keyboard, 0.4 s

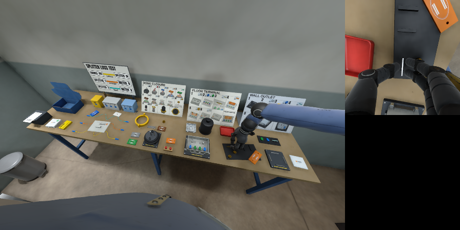R 460 799 428, 0 100 1, -3 1 -100, 12, tips 0 -18 176, 15 17 178, -15 16 178. Base. Camera 850, 0 74 67, 100 1 0

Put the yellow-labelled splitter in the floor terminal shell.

> f21 x1
